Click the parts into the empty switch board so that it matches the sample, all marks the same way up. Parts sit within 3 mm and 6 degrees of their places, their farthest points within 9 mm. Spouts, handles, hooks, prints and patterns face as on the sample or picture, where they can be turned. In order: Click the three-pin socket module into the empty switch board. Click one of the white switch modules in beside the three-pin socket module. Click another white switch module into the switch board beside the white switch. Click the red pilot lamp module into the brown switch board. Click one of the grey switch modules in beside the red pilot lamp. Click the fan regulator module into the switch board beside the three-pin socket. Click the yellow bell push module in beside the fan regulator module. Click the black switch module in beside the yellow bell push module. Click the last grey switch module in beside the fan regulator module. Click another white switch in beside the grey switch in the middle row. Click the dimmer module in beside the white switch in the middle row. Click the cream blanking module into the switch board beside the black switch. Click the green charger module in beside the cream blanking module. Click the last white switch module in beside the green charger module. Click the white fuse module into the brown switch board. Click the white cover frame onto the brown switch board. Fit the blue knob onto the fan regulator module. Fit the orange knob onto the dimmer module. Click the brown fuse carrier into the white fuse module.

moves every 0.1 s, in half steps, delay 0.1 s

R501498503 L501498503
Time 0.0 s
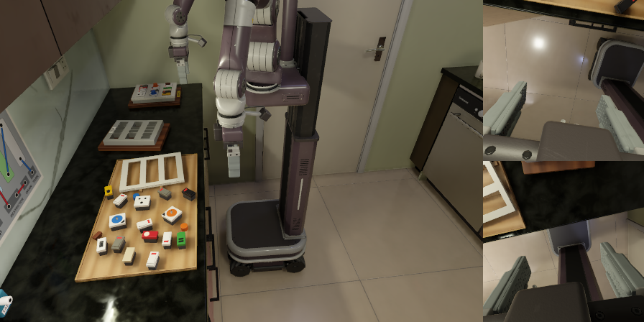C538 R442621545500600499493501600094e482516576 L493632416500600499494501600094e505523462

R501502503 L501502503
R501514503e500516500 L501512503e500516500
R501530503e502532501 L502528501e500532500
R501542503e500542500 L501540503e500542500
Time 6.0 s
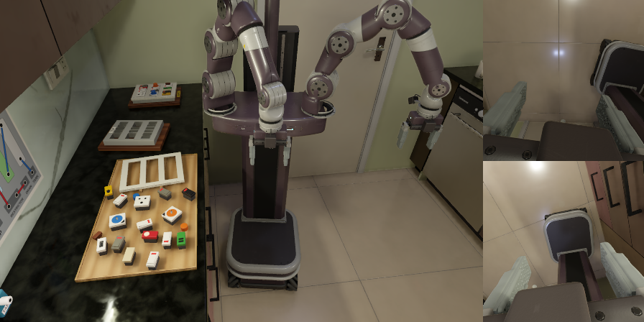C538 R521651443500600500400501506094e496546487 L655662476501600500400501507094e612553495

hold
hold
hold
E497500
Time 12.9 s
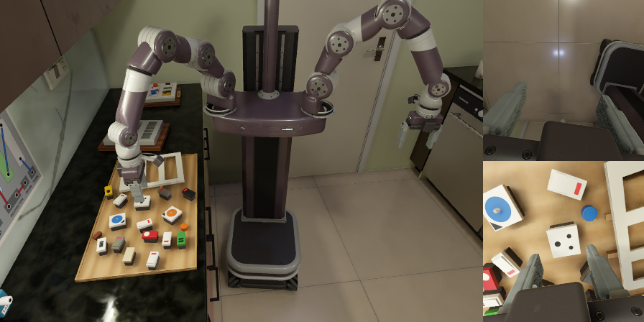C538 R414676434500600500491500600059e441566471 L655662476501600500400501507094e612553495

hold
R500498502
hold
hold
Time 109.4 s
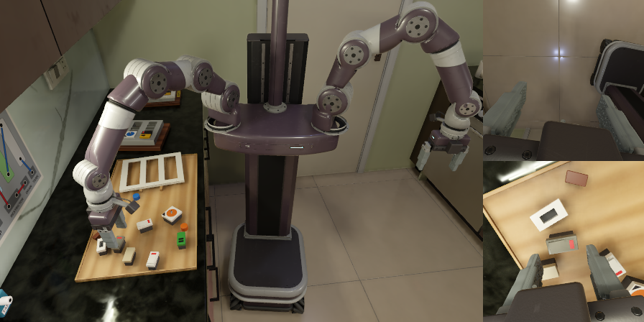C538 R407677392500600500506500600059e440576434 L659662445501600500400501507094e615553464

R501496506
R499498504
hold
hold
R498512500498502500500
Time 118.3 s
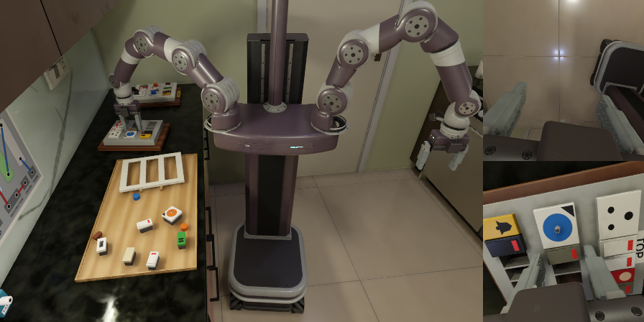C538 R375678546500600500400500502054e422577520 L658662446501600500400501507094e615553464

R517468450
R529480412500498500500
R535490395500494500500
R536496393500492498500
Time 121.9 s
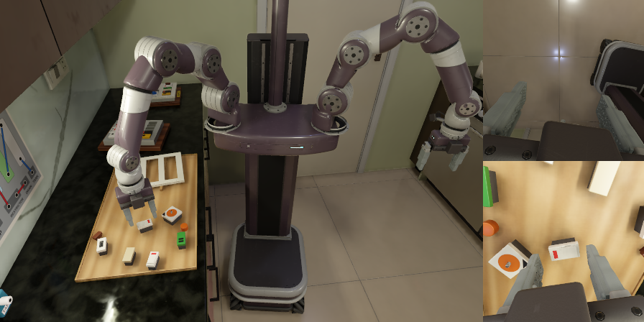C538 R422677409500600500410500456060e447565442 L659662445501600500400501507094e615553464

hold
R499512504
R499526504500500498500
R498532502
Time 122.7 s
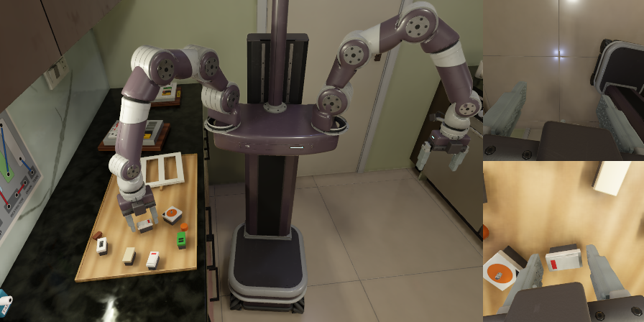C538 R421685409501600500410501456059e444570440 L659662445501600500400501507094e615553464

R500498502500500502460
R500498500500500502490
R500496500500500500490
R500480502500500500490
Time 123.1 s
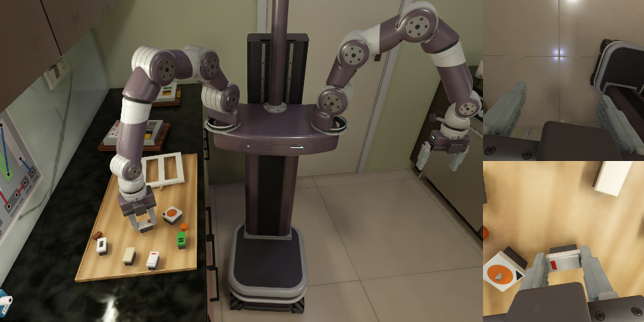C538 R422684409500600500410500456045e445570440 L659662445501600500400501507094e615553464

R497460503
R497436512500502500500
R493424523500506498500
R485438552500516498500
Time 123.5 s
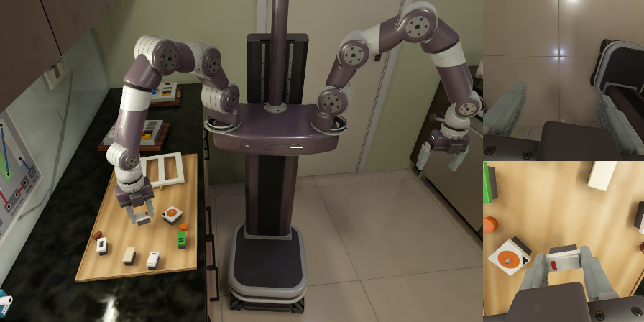C538 R421674410500600500410500457045e447564443 L659662445501600500400501507094e615553464

R474464582500528498500
R468484597500542500500
R467496603502556500500
R467500603504570501500
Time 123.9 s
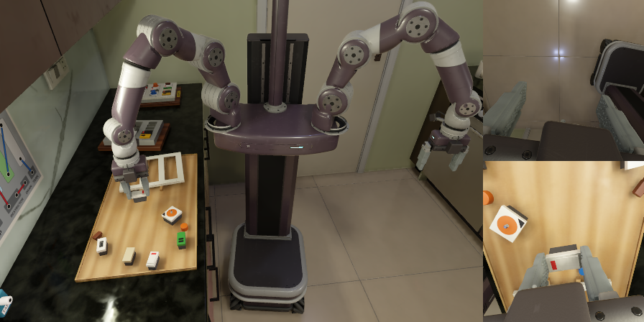C538 R415667428500600499402500481045e447556455 L659662445501600500400501507094e615553464

R469500602504580501500
R469500602502586500500
R469500604502586500500
R467500603502586500500
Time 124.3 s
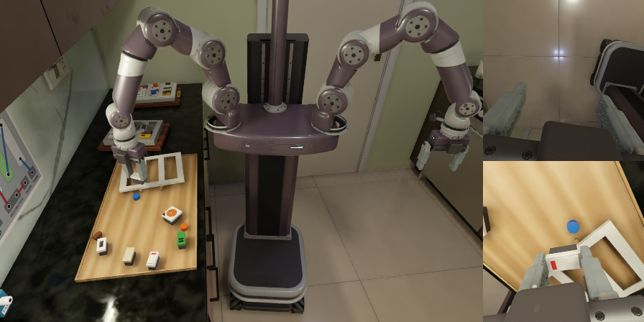C538 R408667450500600499408501540045e443553467 L659662445501600500400501507094e615553464

R467500601502588500500
R467500601502588498500
R467500601504586499500
R467500601504586501500
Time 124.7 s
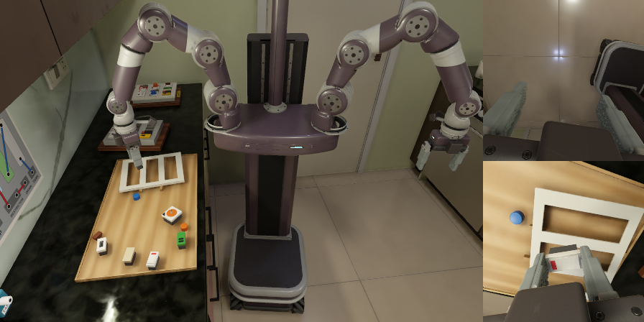C538 R401667472501600499451502587045e440553478 L659662445501600500400501507094e615553464

R467500601502586500500
R467500603502586500500
R467500603504586501500
R467502601504588501500
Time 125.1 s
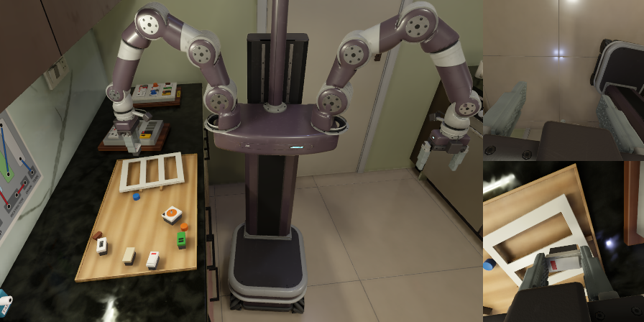C538 R394667494500600499513501599045e436555490 L659662445501600500400501507094e615553464

R467502601504588501500
R467500601502586500500
R467500601502586500500
R467500601502586500500
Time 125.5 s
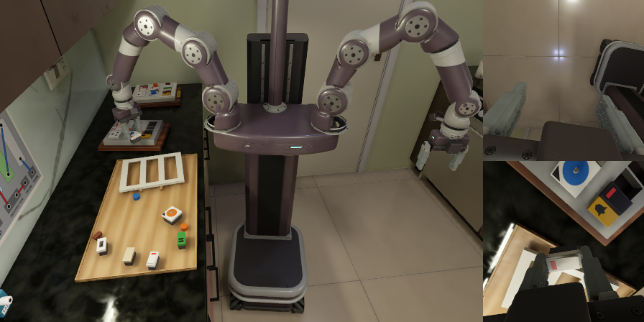C538 R386668518500600499576500565045e431560504 L659662445501600500400501507094e615553464

R467500601502584500500
R466500601504574501500
R468502599504562501500
R472508590502548500500
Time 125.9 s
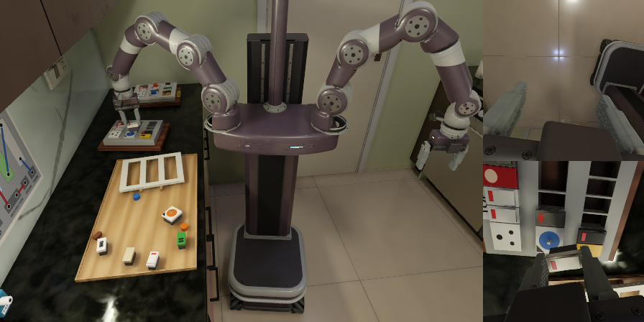C538 R380668538501600499598500520045e428565513 L659662445501600500400501507094e615553464

R475512576502534500500
R483516550502520500500
R492516525
R498510508502502500500
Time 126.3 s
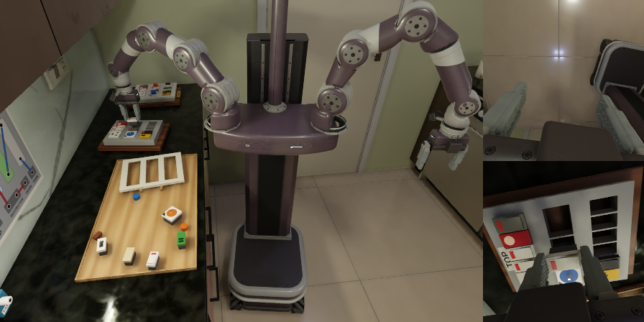C538 R375671552501600499600499498045e424575523 L658662446501600500400501507094e615553464

R500504502
hold
hold
hold
hold
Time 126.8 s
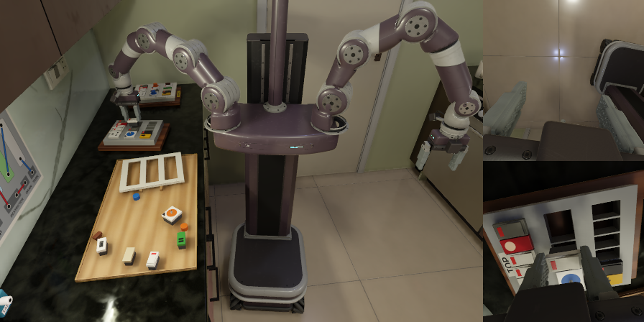C538 R375672553501600500600499498045e424576523 L658662446501600500400501507094e615553464

R501498496
R501498494
R501498494
hold
hold
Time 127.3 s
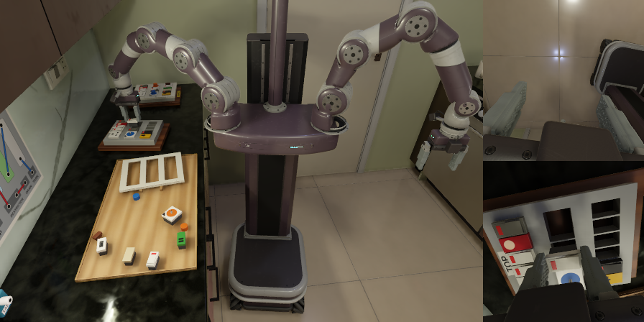C538 R375672552501600500600499498045e424575523 L658662446501600500400501507094e615553464

hold
R502508498
R502518498
R500520498
R500518498500500502500
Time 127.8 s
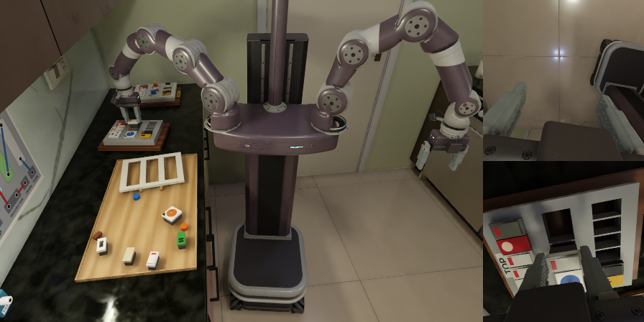C538 R375674552501600500600499498045e423577523 L659662446501600500400501507094e615553464

R500510498
hold
hold
R500508498
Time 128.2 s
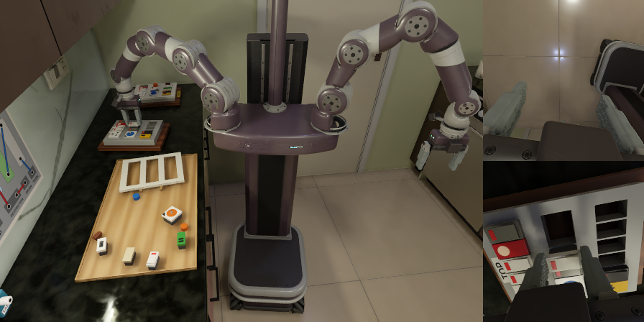C538 R375676552500600500600500498045e423578523 L658662446501600500400501507094e615553464

R500518498
R502526498
R502534498
R500532498
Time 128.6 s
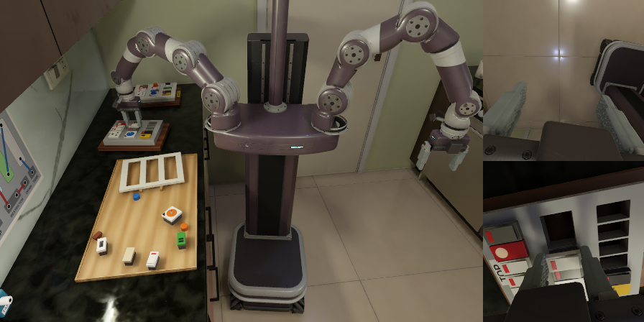C538 R375679552499600500600501498045e422580524 L659662445501600500400501507094e615553464

R500536498
R500536498
R502526498
R500512498
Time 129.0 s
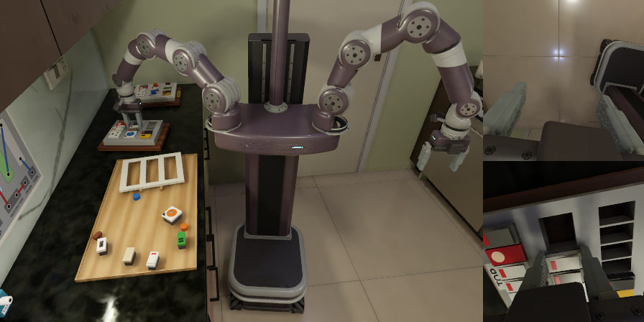C538 R375681552499600500600501498045e422581524 L659662445500600500400500507094e615553464

R500498498
R500494498
hold
hold
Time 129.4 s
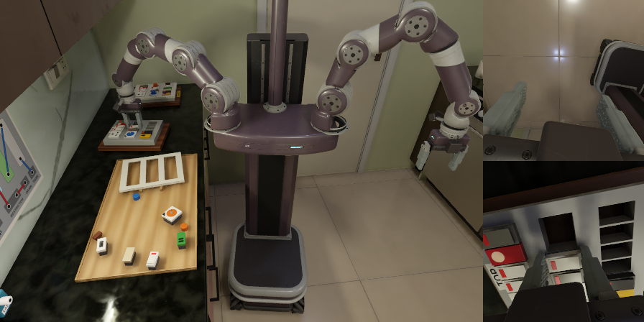C538 R375681552499600500600501498045e422580524 L658662446501600500400501507094e615553464

R500494498500500498510
R500494498500500498509
hold
R502500498
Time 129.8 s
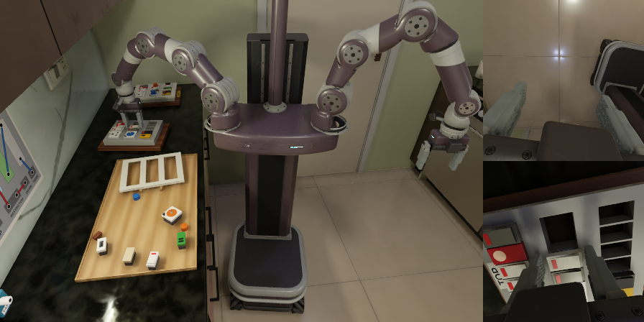C538 R375680552499600500600501498053e422580524 L658662446501600500400501507094e615553464

R502496498
R503480495
R508464483500498500506
R523468452500492500500
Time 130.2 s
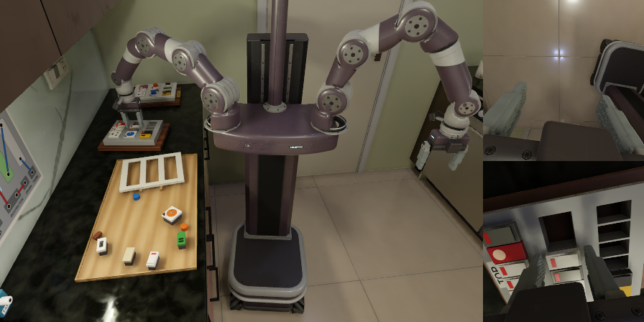C538 R376678552500600500600500498054e423579523 L658662446501600500400501507094e615553464

R541480417500484500500
R551490401500470500500
R551496397500458498500
R551498399498448498500
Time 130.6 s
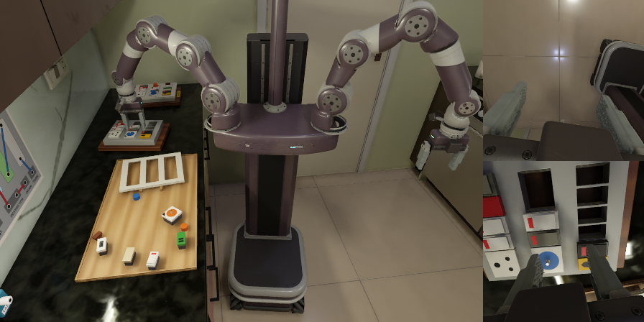C538 R384674534499600501599501515060e428565512 L659662445501600500400501507094e615553464

R551498399498438500500
R551498399498434500500
R551500399498432498500
R551500399498432498500
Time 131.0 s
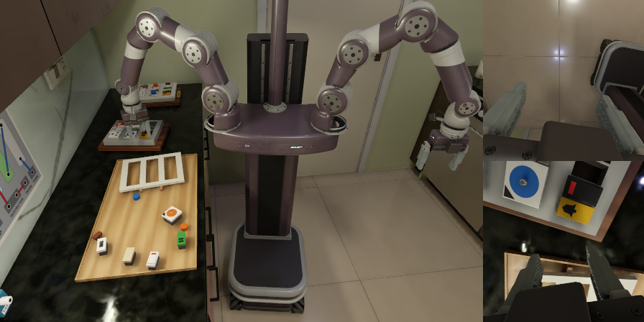C538 R394673515499600501585500552060e433560503 L659662445501600500400501507094e615553464

R549500398498432498500
R549498398498432500500
R551498399498434500500
R551500399498434498500e516486444
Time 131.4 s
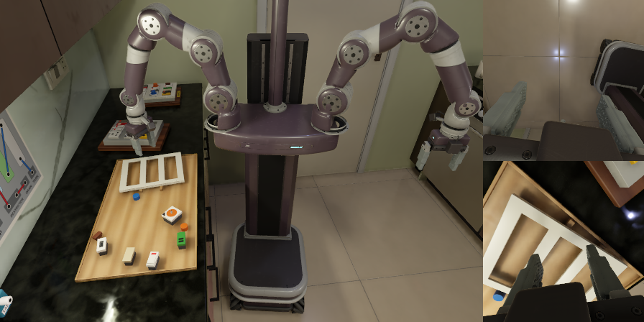C538 R405673493499600501549499587060e438555490 L659662445501600500400501507094e615553464

R549500400497432497500
R549500400497432497500
R549500400498432500500
R549500398498432500500
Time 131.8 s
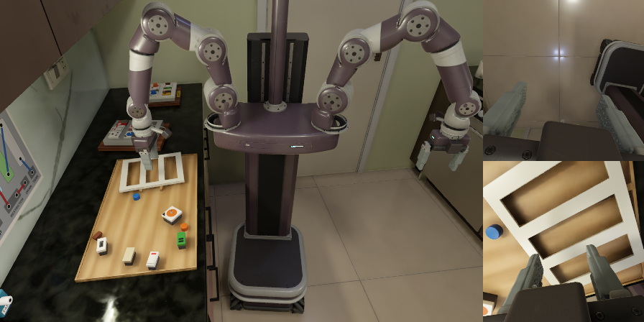C538 R416673471500600501501499600060e442553478 L659662445501600500400501507094e616553464

R549500398498432498500
R549500398498432498500
R549500398497434497500
R549500400497440497500
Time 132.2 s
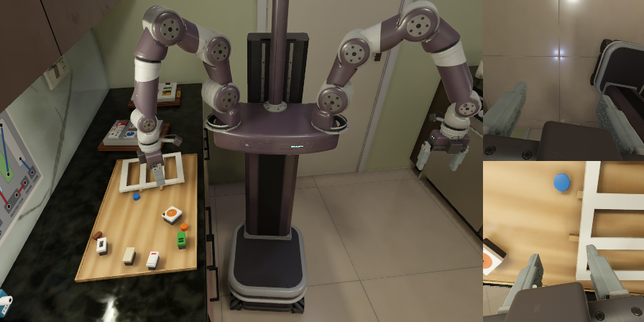C538 R426673449499600502452498588060e449553464 L659662445501600500400501507094e616553464

R547500400496446499500
R543506407498458500500
R538512420498470498500
R526516446498482498500
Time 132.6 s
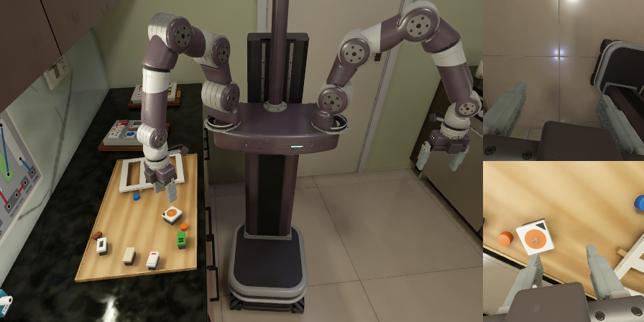C538 R437674428499600501422499563060e455555452 L659662445501600500400501507094e616553464

R512518472
R504514491
hold
hold
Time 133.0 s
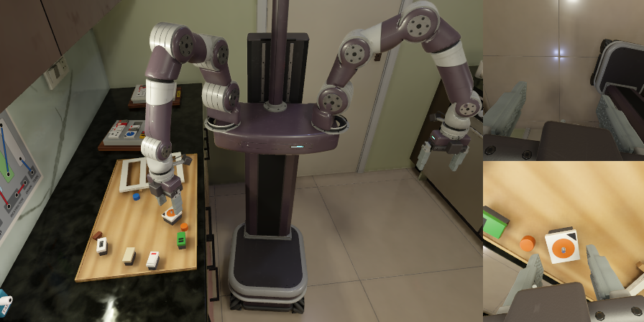C538 R441678420500600501417499556060e456558446 L659662445501600500400501507094e616553464

hold
hold
hold
R497500503
hold
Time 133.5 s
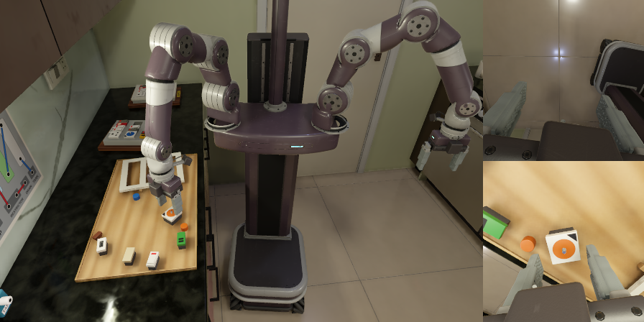C538 R441678420500600500417500556060e456558446 L659662445501600500400501507094e616553464

hold
hold
R500512500
R500524500
R500530502
